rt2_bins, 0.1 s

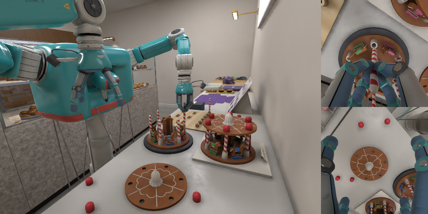R 334 -246 1136, 0 0 -100, 0 100 0, 126, tips 0 -73 123, 72 0 123, 0 72 123, -72 0 123. L 436 151 1009, 0 -1 -100, 97 -24 0, 4, tips 0 9 123, 9 0 123, 0 -9 123, -8 0 123. Base. Camera 671 -536 1224, -45 85 -27, 89 45 -5

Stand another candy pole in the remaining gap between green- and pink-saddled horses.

0 128 128 128 128 128 128 0 128 128 128 128 128 128 128 128 128 128 128 128 127 128 122 128 128 128 255 128 128 128 128 128 128 128 128 128 128 128 128 128 128 128
